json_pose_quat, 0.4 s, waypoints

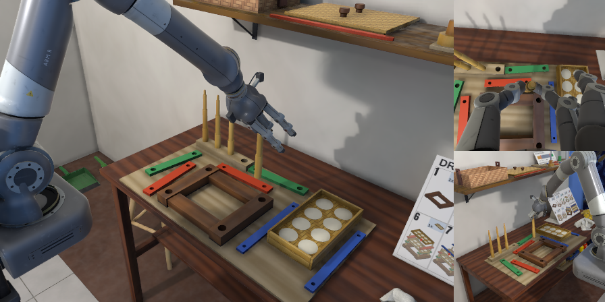R 683 -162 257, 56 -7 -83, -6 -100 4, 9, tips 0 -18 176, 30 95 176, 0 14 178, -30 95 176. Camera -133 -742 786, 64 56 -52, 66 -75 2
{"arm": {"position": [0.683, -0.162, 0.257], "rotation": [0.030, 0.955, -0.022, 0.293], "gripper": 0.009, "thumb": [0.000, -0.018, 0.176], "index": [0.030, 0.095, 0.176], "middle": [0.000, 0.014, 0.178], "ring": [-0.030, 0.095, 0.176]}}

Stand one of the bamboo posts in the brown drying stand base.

{"arm": {"position": [0.637, -0.216, 0.242], "rotation": [0.040, 0.955, -0.059, 0.288], "gripper": 0.000, "thumb": [0.000, -0.009, 0.172], "middle": [0.000, -0.001, 0.172]}}
